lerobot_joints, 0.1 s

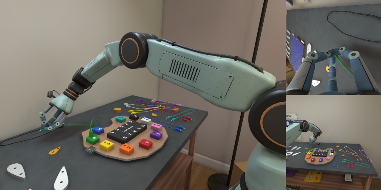R joints 5 58 49 49 63 78, 693 97 824, 19 64 -74, -21 -71 -67, 2, tips 0 -6 143, 10 2 144, -10 2 144. Torso joints 189. Base. Camera 32 391 1143, 53 -80 -27, -83 -56 3
{"j1.pos": 5.4, "j2.pos": 57.7, "j3.pos": 49.4, "j4.pos": 48.8, "j5.pos": 62.8, "j6.pos": 78.0, "grip.pos": 1, "thumb_x.pos": 0.0, "thumb_y.pos": -6.2, "thumb_z.pos": 143.1, "index_x.pos": 10.3, "index_y.pos": 2.0, "index_z.pos": 143.9, "middle_x.pos": -10.2, "middle_y.pos": 1.9, "middle_z.pos": 143.8, "t1.pos": 188.6, "forward.pos": 0.0, "left.pos": 0.0, "turn_left.pos": 0.0}

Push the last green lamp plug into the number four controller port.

{"j1.pos": 5.6, "j2.pos": 54.8, "j3.pos": 53.2, "j4.pos": 47.7, "j5.pos": 61.3, "j6.pos": 76.5, "grip.pos": 18, "thumb_x.pos": 0.0, "thumb_y.pos": 12.8, "thumb_z.pos": 130.1, "index_x.pos": -22.7, "index_y.pos": -11.1, "index_z.pos": 116.9, "middle_x.pos": 22.7, "middle_y.pos": -11.2, "middle_z.pos": 116.8, "t1.pos": 188.6, "forward.pos": -0.1, "left.pos": -0.2, "turn_left.pos": 0.0}
